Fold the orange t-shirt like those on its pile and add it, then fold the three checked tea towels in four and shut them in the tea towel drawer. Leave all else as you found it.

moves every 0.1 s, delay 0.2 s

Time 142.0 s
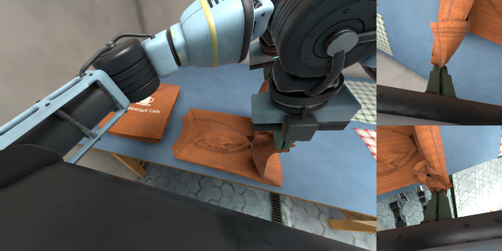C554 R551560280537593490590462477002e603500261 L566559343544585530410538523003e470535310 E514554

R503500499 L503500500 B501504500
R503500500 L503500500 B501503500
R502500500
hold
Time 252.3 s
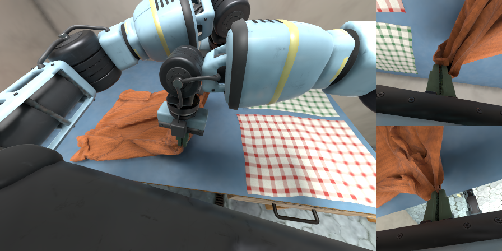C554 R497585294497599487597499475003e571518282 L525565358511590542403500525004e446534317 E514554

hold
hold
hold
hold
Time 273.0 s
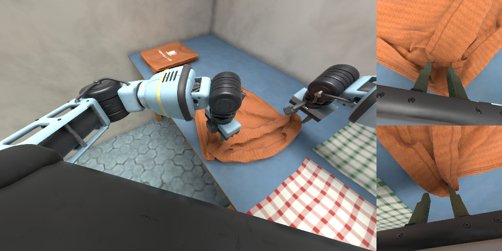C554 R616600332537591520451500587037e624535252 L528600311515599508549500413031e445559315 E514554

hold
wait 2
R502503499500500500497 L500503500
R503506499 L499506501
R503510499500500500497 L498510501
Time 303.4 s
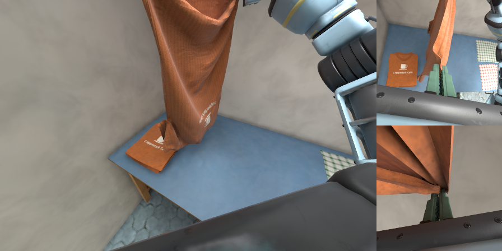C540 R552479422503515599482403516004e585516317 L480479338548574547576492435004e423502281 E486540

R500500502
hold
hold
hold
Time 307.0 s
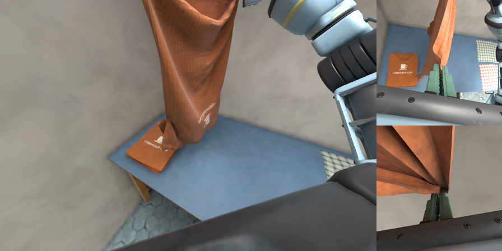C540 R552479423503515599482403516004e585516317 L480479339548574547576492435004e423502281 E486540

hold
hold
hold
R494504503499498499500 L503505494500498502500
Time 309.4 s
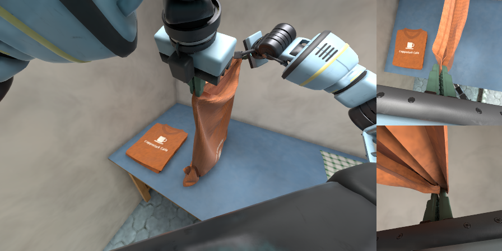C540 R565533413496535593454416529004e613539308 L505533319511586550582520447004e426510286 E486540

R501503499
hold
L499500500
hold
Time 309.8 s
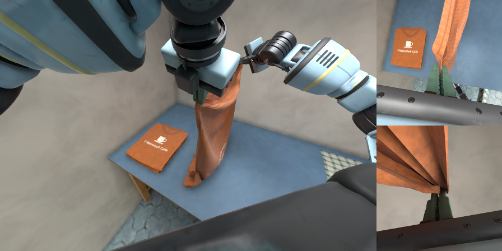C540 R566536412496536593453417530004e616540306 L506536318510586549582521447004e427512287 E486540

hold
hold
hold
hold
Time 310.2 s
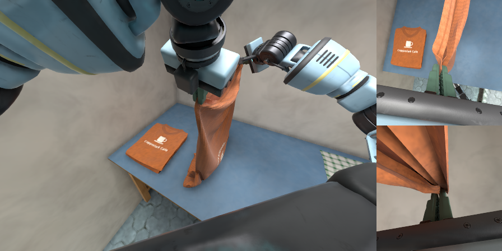C540 R566536412496536593453417530004e616540306 L506536318510586549582521447004e427512287 E486540

hold
hold
hold
hold
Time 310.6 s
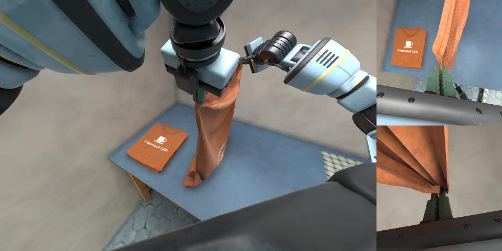C540 R566536412496536593453417530004e616540306 L506536318510586549582521447004e427512287 E486540

hold
hold
hold
hold
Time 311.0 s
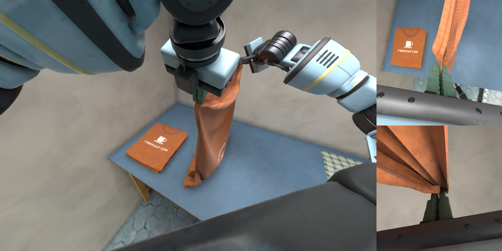C540 R566536412496536593453417530004e616540306 L506536318510586549582521447004e427512287 E486540

hold
hold
hold
hold
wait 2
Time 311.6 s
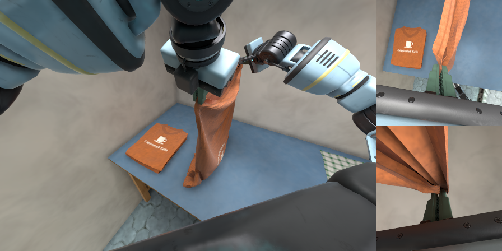C540 R566536412496536593453417530004e616540306 L506536318510586549582521447004e427512287 E486540

hold
hold
hold
hold
R498494502 L498494501
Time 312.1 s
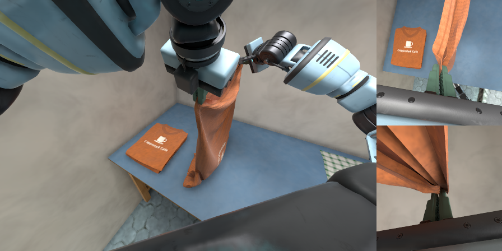C540 R566536412496536593453417530004e616540306 L506536318510586549582521447004e427512287 E486540

R496488504501501501500 L495487502e496492496
R493481506502501502500 L492481504501500499500e494490494
R490477507502500502500 L491478506501500498500
R490473507502500502500 L490474506500500498500
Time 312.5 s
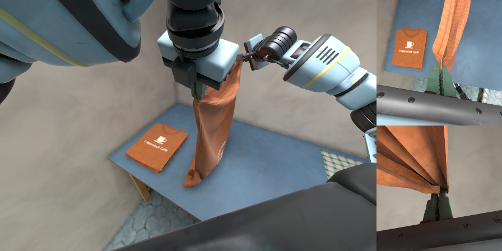C540 R565533413496535593454416530004e614539307 L505532319510586550582520447004e427510286 E486540

R490477508501500502500 L489475507500500498500
R490476508502501503500 L489475507500501497500
R490475507502501503500 L489476507500501497500
R489476507502500503500 L489476506500500496500
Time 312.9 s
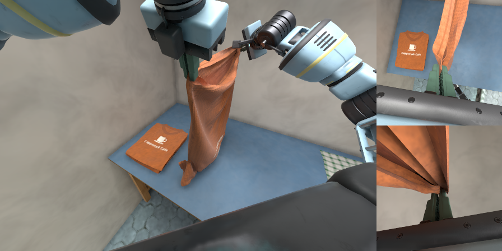C540 R561522416495533594457414528004e609536310 L500522322514585550583518447004e424507284 E486540

R489475507503500503500 L489475506500500495500
R489476508503500504500 L489476507500500495500
R489476508503500504500 L488477507500500496500
R488477508502500503500 L488476507501500496500
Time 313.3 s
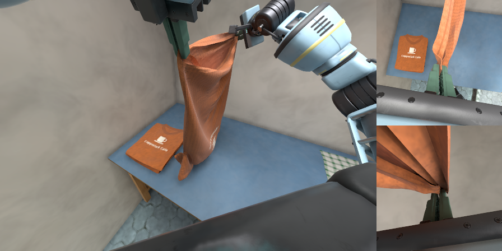C540 R556512419494529595461411525004e603532314 L496511325520584550583512446004e422505282 E486540

R488477508502501503500 L487476507501500495500
R488476507503501504500 L487476507500500495500
R487477508503500504500 L487476508500500495500
R487476509503500504500 L487476508501500496500
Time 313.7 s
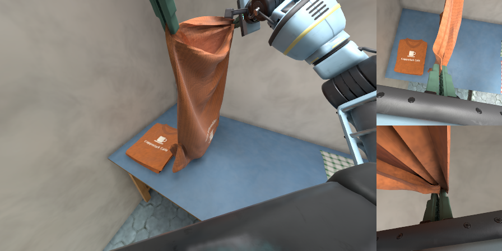C540 R551501423492526596466409522004e595527317 L490501328525582550584507446004e419503280 E486540

R487477509503500504500 L487477508502500496500
R486480509503501504500 L485479509501500496500
R484481510502501503500 L483481510501500497500
R482484512501500502500 L481483512501500498500e498492494
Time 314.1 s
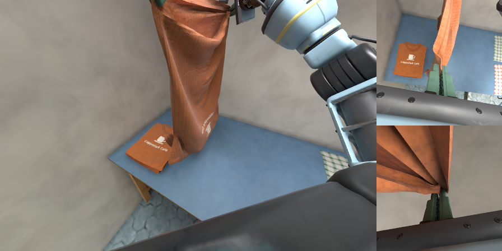C540 R545492426491522597471406518004e586523319 L485491332531580551584502446004e419501279 E486540

R479486513501500501495 L480485513
R477490514 L478490514
R477497514 L478497514
R483505511 L482505511
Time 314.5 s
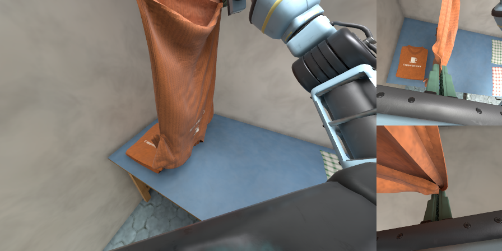C540 R537485432490520598474405517002e573517320 L477485337533579552584500446004e418498277 E486540

R492512506 L490511506
R504519499500500499500 L502518499500500501500
R512522493499500498500 L512522493499500502500
R516523491498500497500 L516523490499500504500
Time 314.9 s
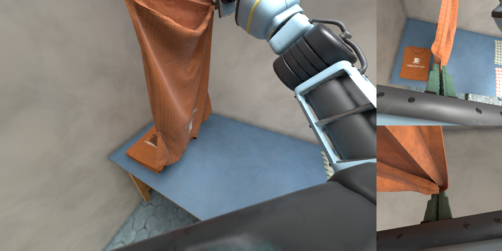C540 R531488435491520598474405517002e562515320 L471488341533579552584500446004e415500277 E486540

R516522491497500496500 L515522490499499505500
R514523491496500495500 L513522491499500506500
R513523491496500495500 L512523492499500506500
R512523493497500495500 L512523492499500506500e501503502
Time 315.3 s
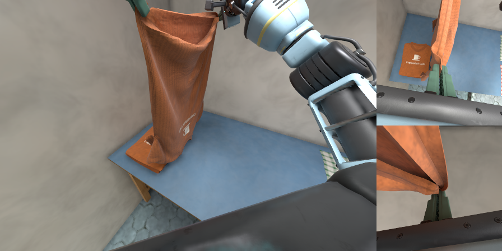C540 R537498432492523597469407520002e575522322 L477497337528581551584505446004e413504279 E486540

R512523494497500496500 L512523492499500506500
R512524493497500496500 L511523492500500506500
R511525493497500496500 L510525493500499505500
R510524494497500496500 L510524493499499505500
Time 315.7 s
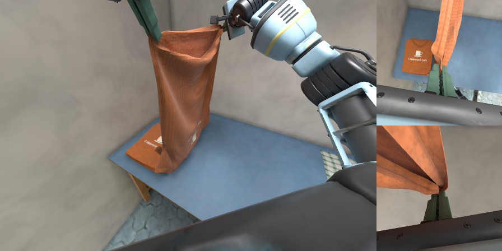C540 R542508428494528596463410524002e584527321 L482508334520584550584512446004e414506280 E486540

R510524494498500496500 L510524493499500505500
R511524493498500497500 L511524493500500504500
R511524493498500498500e518507494 L511524493500500502500
R511524493498500498500 L511524492499500502500
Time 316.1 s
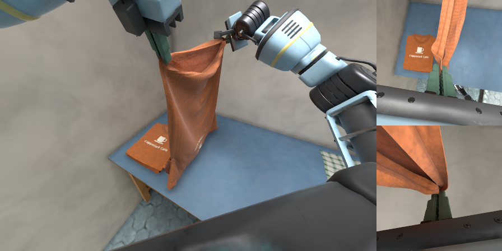C540 R547518425495532595457414527002e592531319 L486518331514585550583518447004e415509283 E486540

R511524494499500498500 L510524492e502506504
R511523494499500498500 L510523493500500502500
R510523493499500498500 L510523493
R508519495499500498500 L508519494499500501500
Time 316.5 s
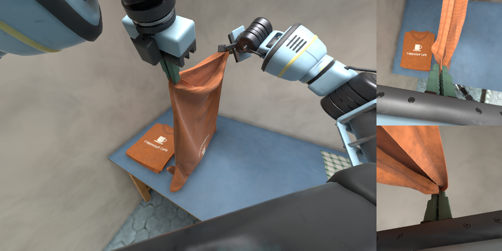C540 R552529422496534594455415529002e600535316 L491528328511586550583520447004e416512284 E486540

R506513497499500498500 L505513496499500501500
R503507498 L502506498
hold
L500500500
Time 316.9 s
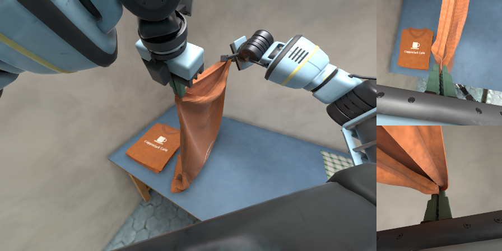C540 R555536420497535593453417530002e604538314 L494536326510586549582521447004e418515286 E486540

hold
hold
hold
R500499501
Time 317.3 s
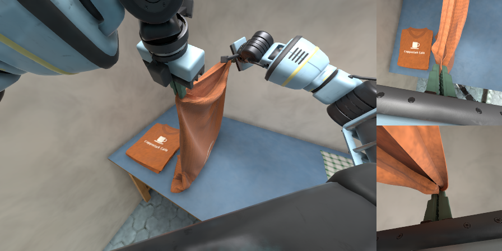C540 R555536420497536593453417530002e605539314 L494536326510586549582521447004e418515286 E486540

hold
hold
hold
hold
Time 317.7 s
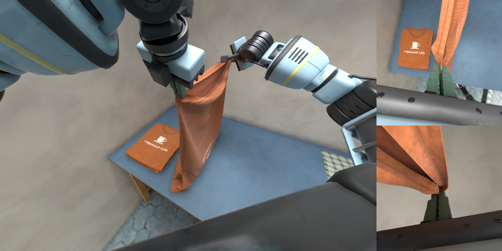C540 R555536420497536593453417530002e604539314 L494536326510586549582521447004e418515286 E486540

hold
hold
hold
hold
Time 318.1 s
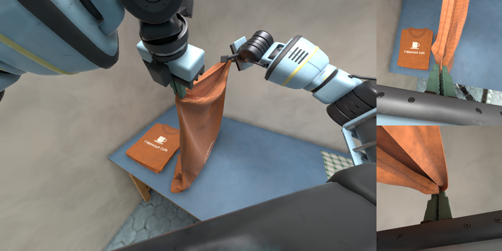C540 R555536420497536593453417530002e604539314 L494536326510586549582521447004e418515286 E486540

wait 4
B499499500
B495495500
B487489500
B479481500
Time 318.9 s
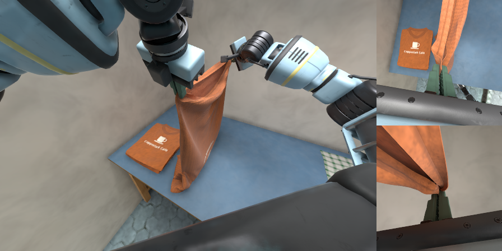C540 R555536420497536593453417530002e605539314 L494536326510586549582521447004e418515286 E486540

B472474500
B467469500
B464468500
B465468500
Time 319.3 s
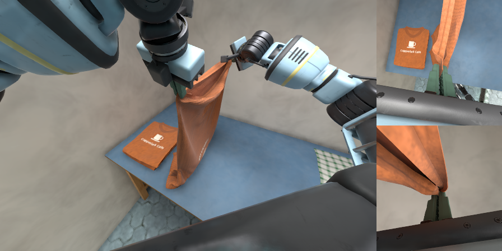C540 R555536420497536593453417530002e605539314 L494536326510586549582521447004e419515286 E486540

B468471500
B473475500
B479481500
B488488500
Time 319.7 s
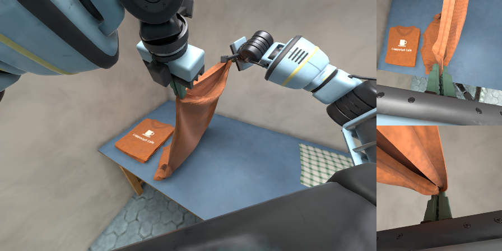C540 R555536420497535593453417530002e604539314 L494536326510586549582521447004e418515287 E486540

hold
hold
hold
hold
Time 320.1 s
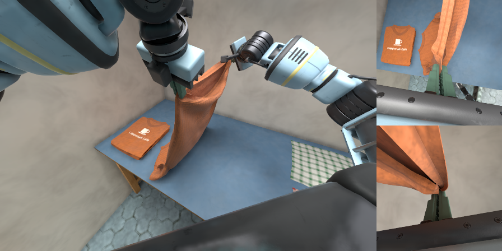C540 R554536420497535593453417530002e603539315 L494536326509586550582522447004e417515287 E486540

hold
R502499499
hold
hold
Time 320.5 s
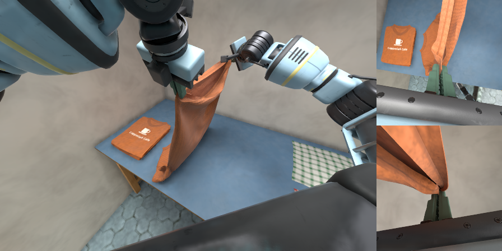C540 R555536420497536593453417530002e604539314 L494536326510586549582521447004e418515286 E486540

hold
hold
hold
R500500500 L500500500
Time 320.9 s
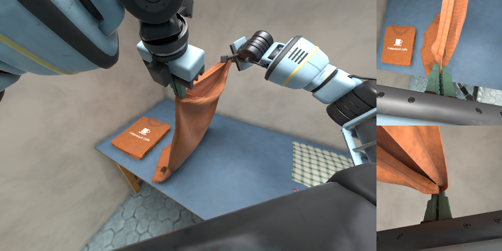C540 R555536420497536593453417530002e604539314 L494536326510586549582521447004e418515286 E486540

R499500501 L499500501
R498500502 L498500501 B499499500
R496500502 L496500502 B497497500
R495500503 L495500503 B495496500
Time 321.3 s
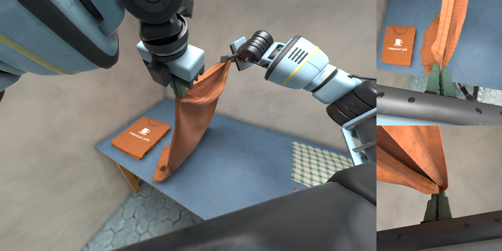C540 R554536420497536593453417530002e604539314 L494536326510586549582521447004e418515286 E486540

R494500504 L494500504 B494495499
R492500505 L492500504 B493493499
R489500506 L490500506 B492492499
R489501507 L489499507 B491492500
